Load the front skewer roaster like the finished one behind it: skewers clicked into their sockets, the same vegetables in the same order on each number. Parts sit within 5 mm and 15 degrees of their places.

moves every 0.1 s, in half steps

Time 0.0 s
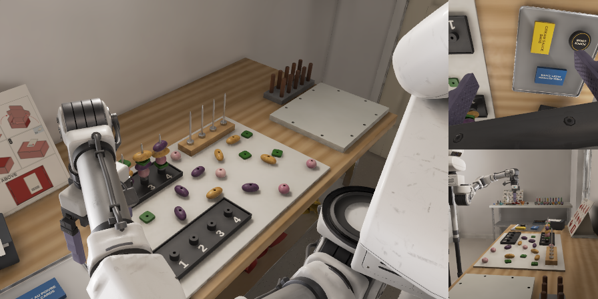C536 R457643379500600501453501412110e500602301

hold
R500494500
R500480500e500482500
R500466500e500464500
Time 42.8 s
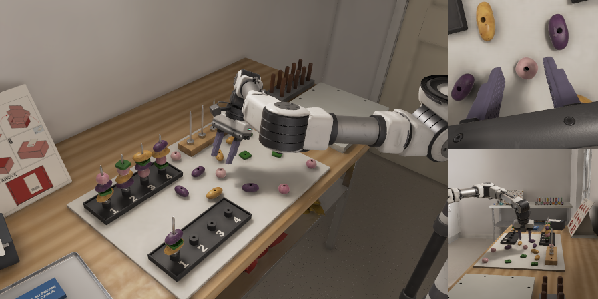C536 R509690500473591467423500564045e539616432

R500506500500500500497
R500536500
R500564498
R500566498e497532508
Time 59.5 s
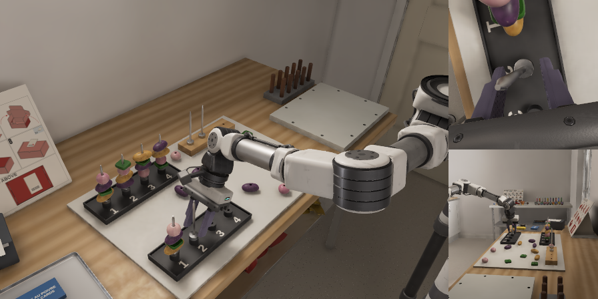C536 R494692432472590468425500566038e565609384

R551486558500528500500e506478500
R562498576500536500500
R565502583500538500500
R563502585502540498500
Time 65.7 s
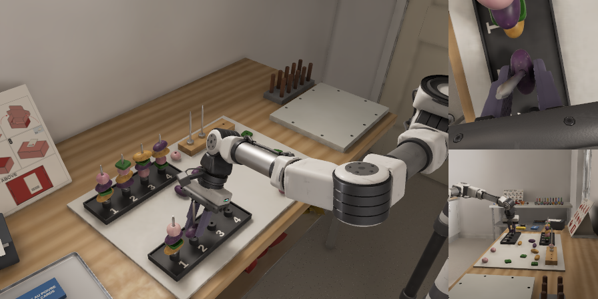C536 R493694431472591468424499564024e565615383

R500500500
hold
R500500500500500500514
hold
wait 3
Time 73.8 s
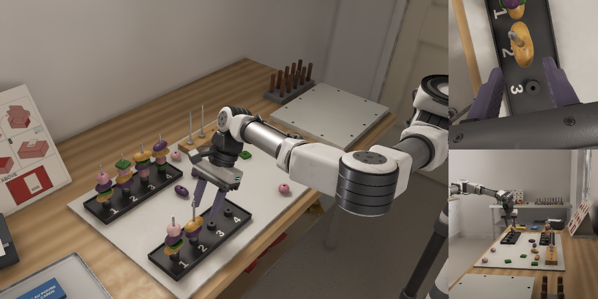C536 R501681438472591468423499564045e566610383

R582498576e481490519
R584506576500496500500e472500528
R586512572500490500500e465508537
R586514572500480498500e455514548
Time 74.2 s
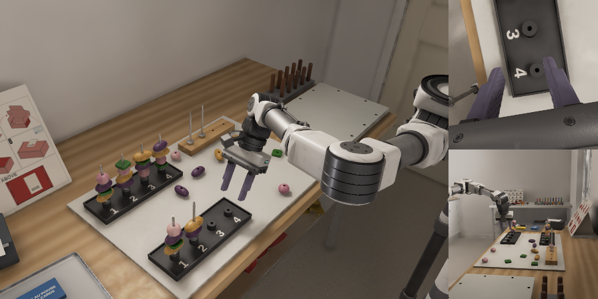C536 R518682454473590467421499562045e560609389

R588516572500470498500e449512562
R588516572500466500500e448488580
R588518570500464500500e450482586
R587518568500464498500e457476590
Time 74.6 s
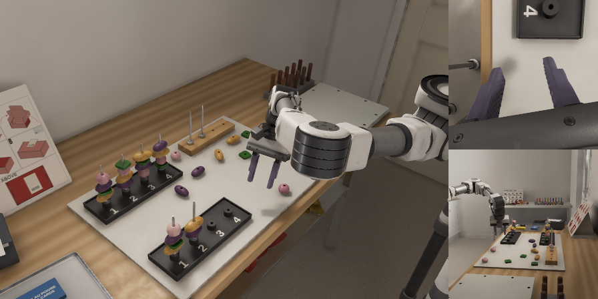C536 R537686470481591462409499542045e549608405

R587518568500464498500e459492593
R579518560500468500500e466512579
R562514547502476500500e476522558
R538510529502484500500
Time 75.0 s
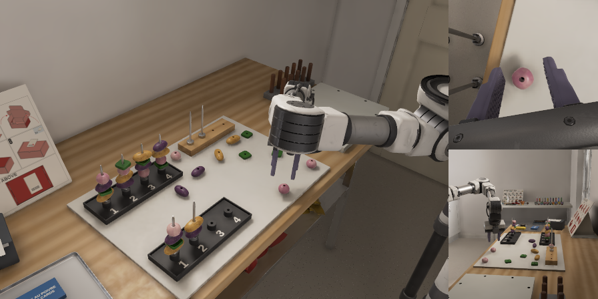C536 R554689483491591459402499521045e542609422

hold
R504502502
R500500500
hold
hold
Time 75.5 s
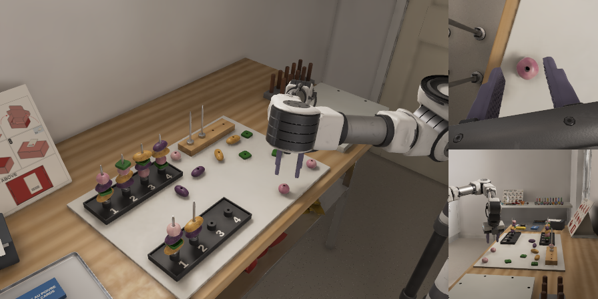C536 R556690484492591459402499518045e541610424

R498534500500500500497
R498566500
R498568500
R498550500500500500500
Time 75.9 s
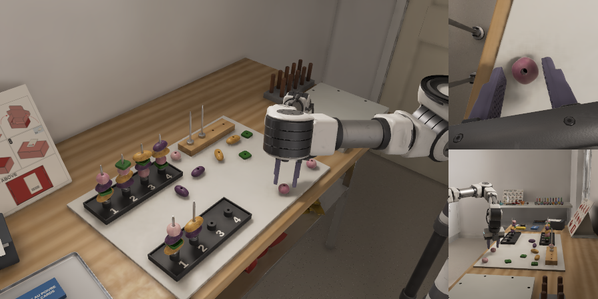C536 R555700484492591459402500518042e540617425

R500526500500500500497
hold
R500500500500500500497
hold
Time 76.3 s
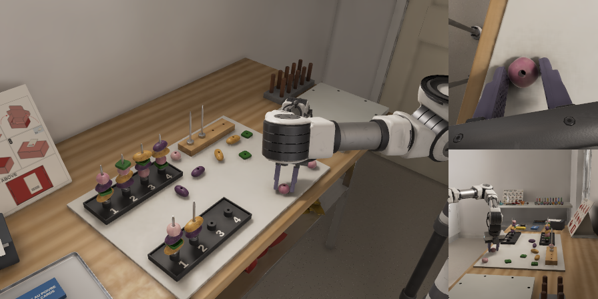C536 R555703484492591458402500518036e540619426

R500500500500500500497
hold
R500500500500500500497
hold
R500496500500500500497
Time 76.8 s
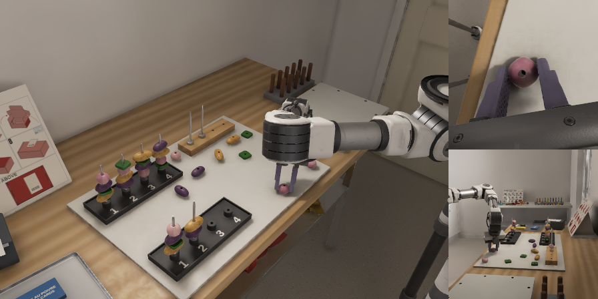C536 R555703484492591458402500518031e540619426

R492480495500502500500e503476490
R481462485500506500497
R457452467500510500500
R440450450500514500497
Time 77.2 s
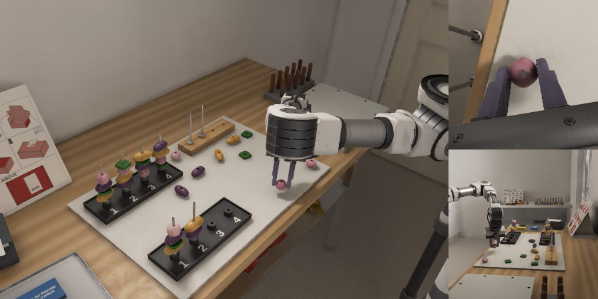C536 R551697481490591459402500522030e542612421

R429452441500518500500
R427454439500518500500e541454429
R425456440500518500500e543456435
R427456439500518500500e544464441
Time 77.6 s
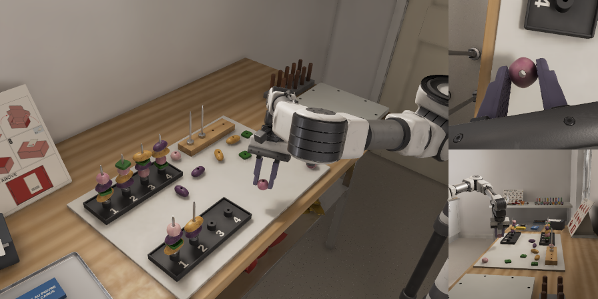C536 R537688470486591461405500533030e550603406

R427456437500516500500e544468444
R427456437500516500500e544470450
R425458440500518500500e543474455
R425458440500518500500e539480461
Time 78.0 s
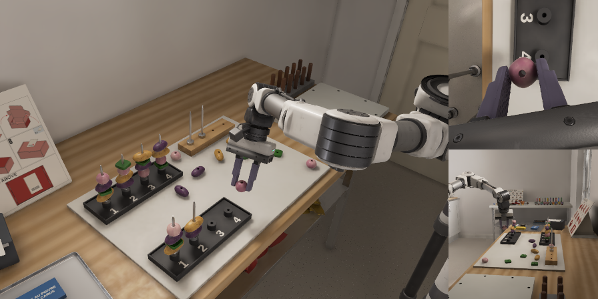C536 R520677455481591463411500546030e560597395

R425458438498518502500e533502459
R427460439500518502500e529522458
R427462437500518500500
R427464437500518500500
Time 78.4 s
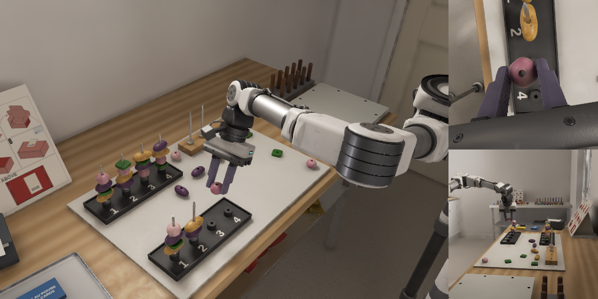C536 R504669441476591466418500557030e566599386

R436470445500516500500
R448478456498512500500
R468490472498508502500
R485500487
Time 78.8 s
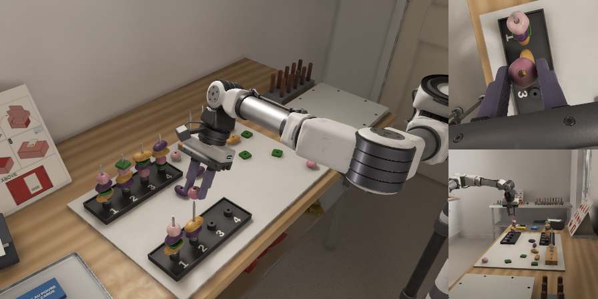C536 R493664431473591468423500564030e569599384

hold
hold
hold
R502506502
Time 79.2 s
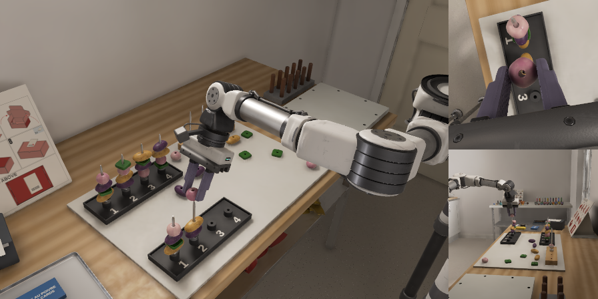C536 R492664431472591468424500564030e569599383

R504510502
R504516502e500500500
R502524500
R500550500
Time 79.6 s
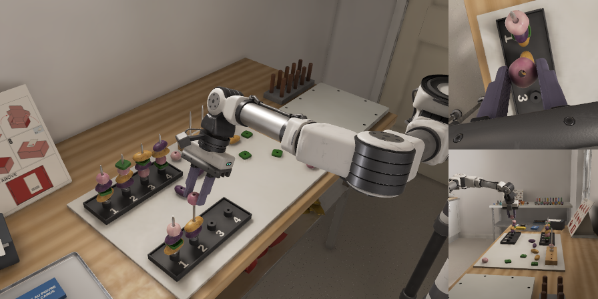C536 R493669431472590468423500564030e569600383

R500574500
R500572500
R500552502e492522501
R500524502
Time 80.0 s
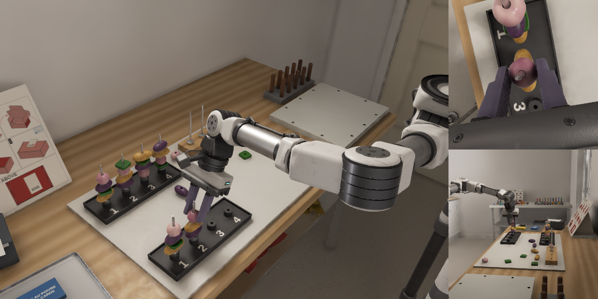C536 R493682431472591468424500564030e567607383

R500508500
hold
hold
R500500500500500500515
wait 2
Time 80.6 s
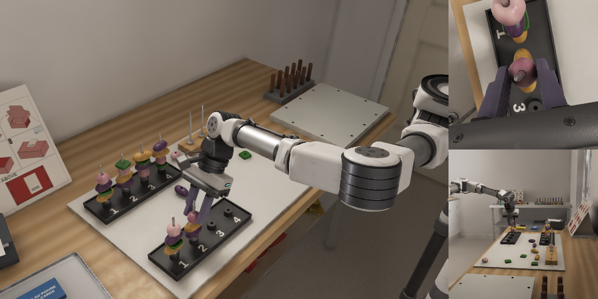C536 R493682431472590468424500564030e566607383

hold
hold
hold
R502496502
R509484511
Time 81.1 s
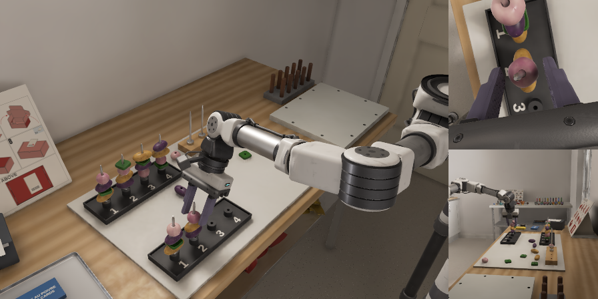C536 R493682431472590468424500564045e566607383

R516472527
R526478554
R536494579e470492532
R539506595500502500500e459498545
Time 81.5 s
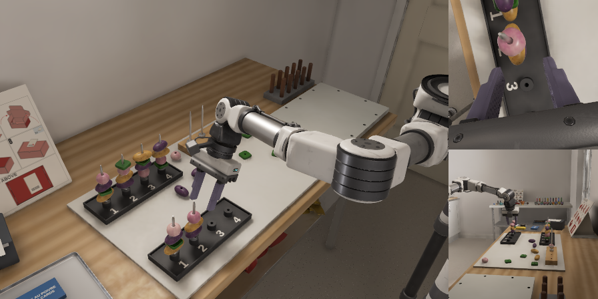C536 R498678442472591468424499564045e563605387

R538508601500504500500e456504550
R538510601e452508558
R538512603500504498500e451512564
R538516603500504498500e451512572
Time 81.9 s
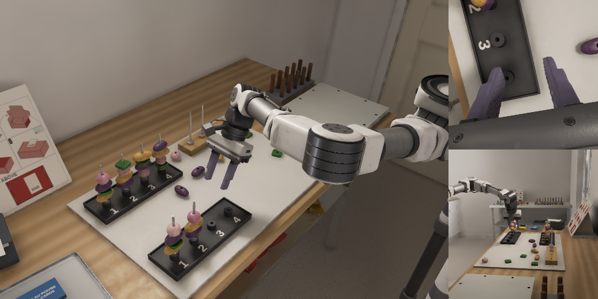C536 R505680461471590468425499566045e553607399

R538516601500504500500e455514572
R538516601502504500500e458516579
R538516601502504500500e460518585
R536518602500504500500e465516587
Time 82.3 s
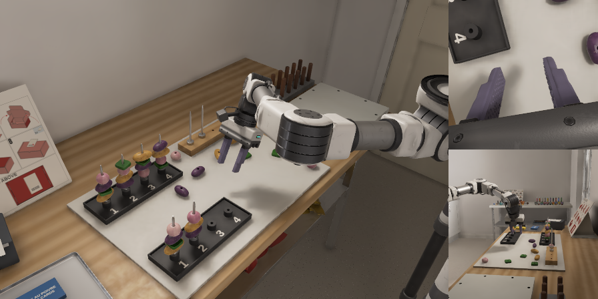C536 R515684485471591470427500569045e544610416

R536520602500504500500
R536520604500504500500
R536518604500504500500
R534520602500504500500e488516599
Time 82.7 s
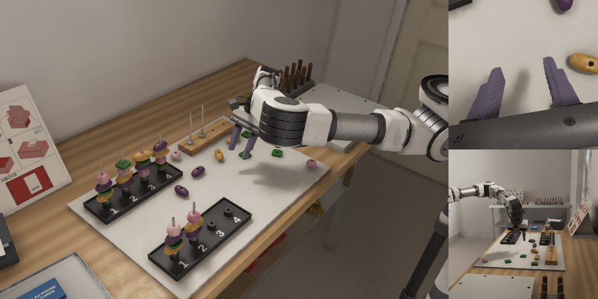C536 R522688507470591470429500571045e538615437

R533520596502504500500
R526516578502504500500
R518510557
R508506529
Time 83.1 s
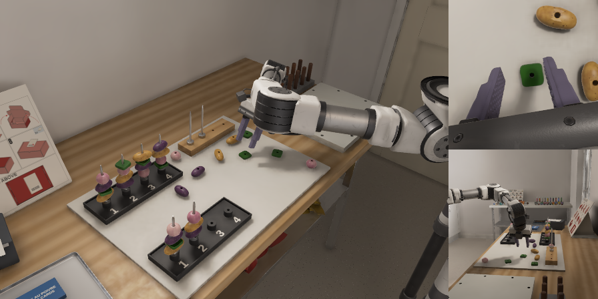C536 R528691524470591471431500572045e537618454

R503502510
hold
hold
R498530500500508500497
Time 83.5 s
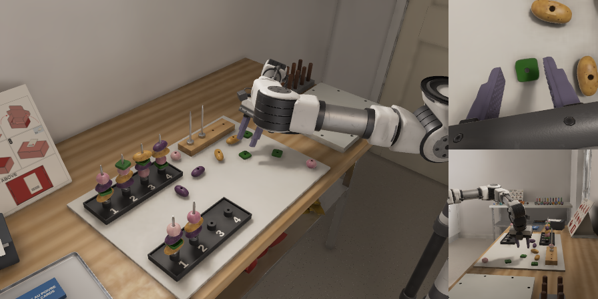C536 R528692526469591471431500573045e537619455

R498558500500516500500
R500562500e498524504
R500544500
R500524500500500502497
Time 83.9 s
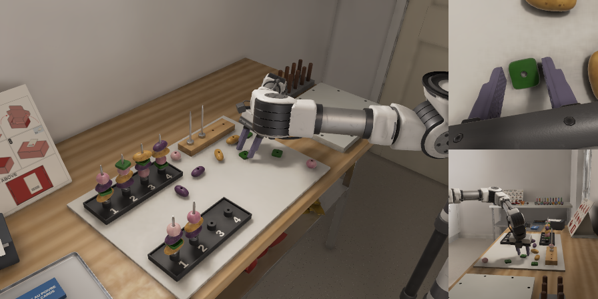C536 R528703526468591473436500577039e537623455

hold
R498500500500500500497
hold
R500498500500500500497
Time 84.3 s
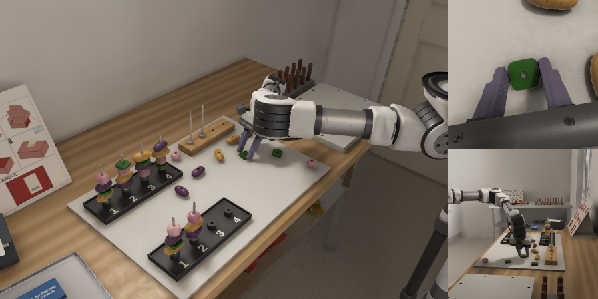C536 R528704526467591473436500577034e537624456

hold
R500496498500500500497
R497480490
R492460477500500500497
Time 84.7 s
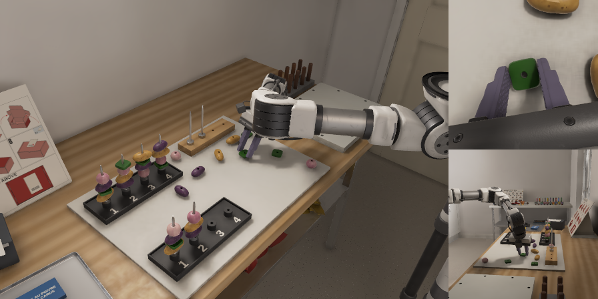C536 R528701524467591473436500577033e537623454

R480450447500498500497
R472450420500494500500
R467454406500494500497
R465458404500494500500
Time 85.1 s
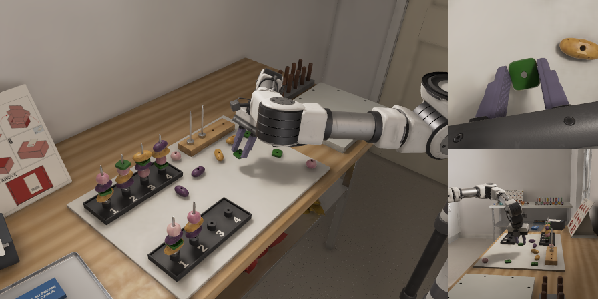C536 R522692510468591473434499575032e537617438

R464460402500494498500e521468406
R464460402500494498500e527464410
R464460402e533464409
R464460402500494500500
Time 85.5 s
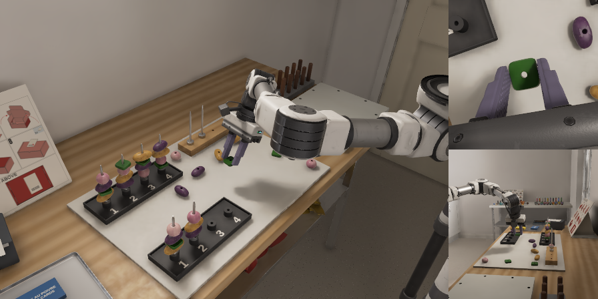C536 R515683489469591472431499573032e543610418

R464464400498494500500
R462466401498494500500
R460466401500494500500e547476428
R460466401500494500500e549476432
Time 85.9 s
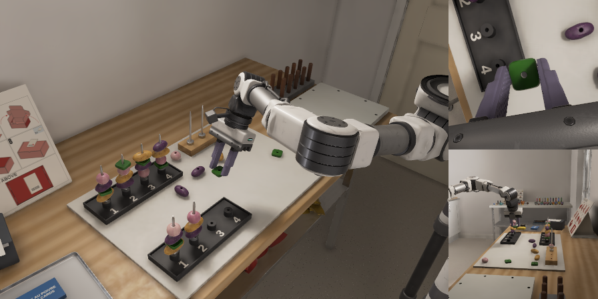C536 R506674465471591470428499569032e552605401

R462466401500494500500e549478438
R462468403
R460468401498496500500
R460470403498494500500
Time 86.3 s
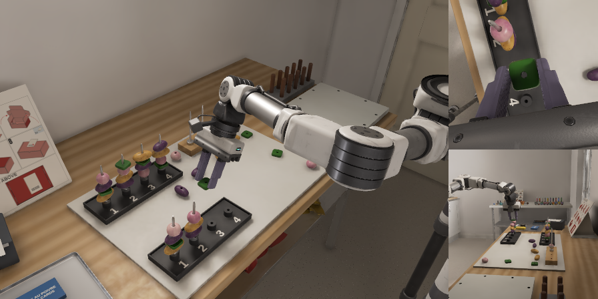C536 R498667444472591469425500567032e563602389

R463474411500494500500e536492467
R468480426500496502500e530488476
R478490454
R490502479
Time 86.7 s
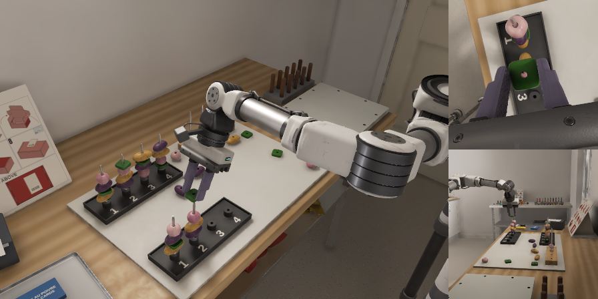C536 R492664430472591468424499565032e569600383

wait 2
R500500500
hold
R500502500
R502504500
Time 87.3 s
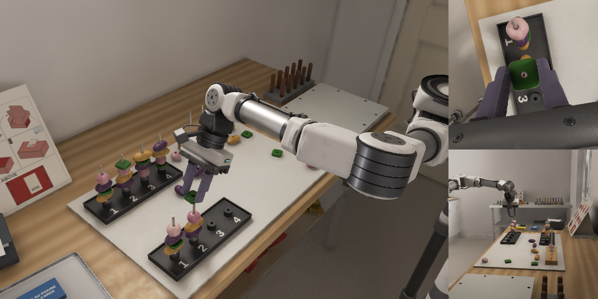C536 R492665430472591468424499565032e569601383

R504508500
R504516500500498500500
R502522500
R500534500
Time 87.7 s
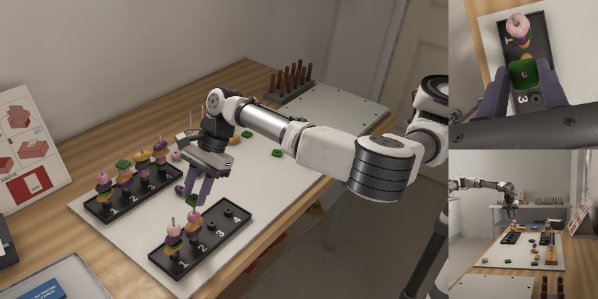C536 R492668430472591468423499564032e569602382

R500544500
R500540502
R500528502
R500514500
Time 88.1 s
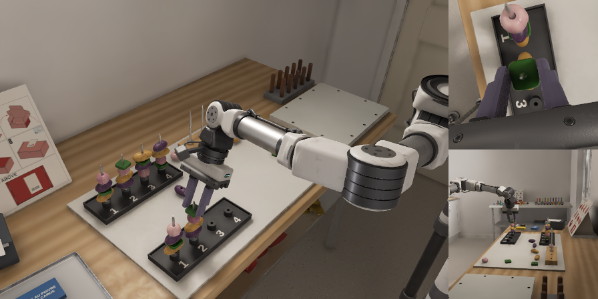C536 R492676430472591468423499564032e568606382

R500504500
R500500500
hold
R500500500500500500514
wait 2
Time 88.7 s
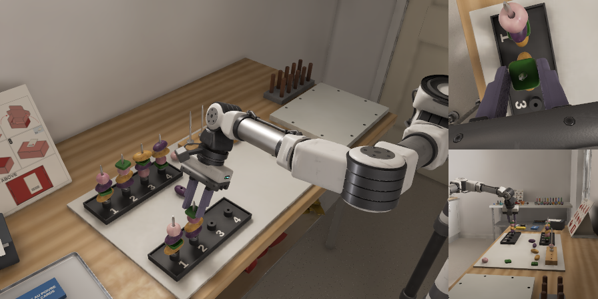C536 R492676430472591468423499564032e568607382

hold
hold
hold
R502496502
R507480512
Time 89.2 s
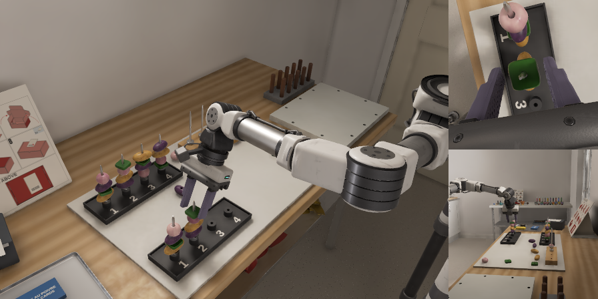C536 R493676430472591468423499564046e568607382

R514464527e497474510
R515462559e478472530
R511468587500500498497e459482547
R506478604e448492560
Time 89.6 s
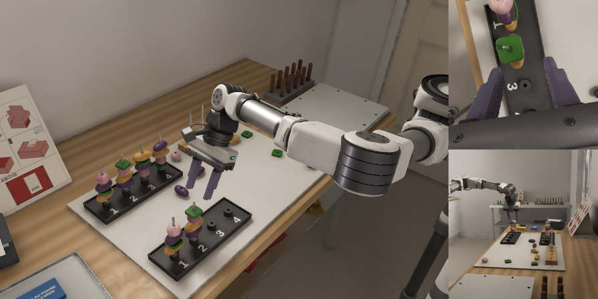C536 R495669442473591468423500564046e563602388

R502484606500500500500e447492568
R500488606e448496574
R498490608500500500497e448500580
R498492608e450502586
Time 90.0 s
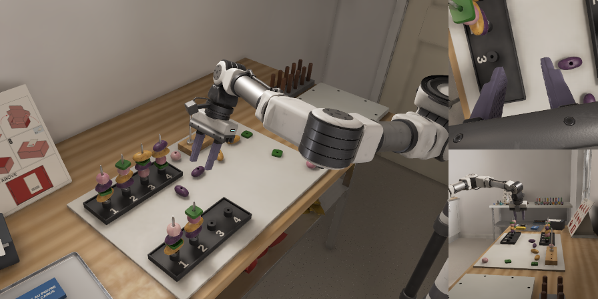C536 R495666462473591468423500564040e552601404

R498494608500500500497e457502588
R498496608e461506589
R496496609500500502497e465506595
R496496609e471506596
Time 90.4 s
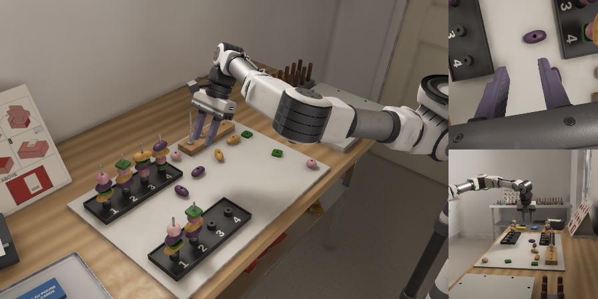C536 R495665488473591467423500564034e543602423

R496496609502502500497e477508598
R496496609e483510598
R496496609e488512603
R496498609e494512607
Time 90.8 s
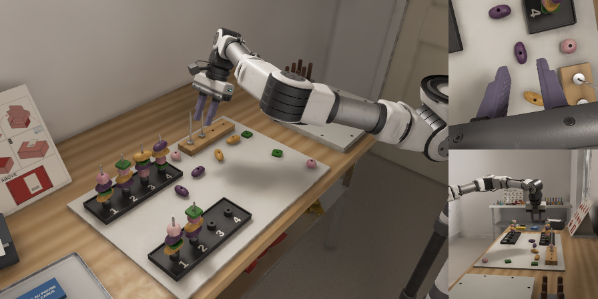C536 R494664511473591468423500564031e539604445

R496500609e502512608
R496498607500500502500
R496498603
R494502583
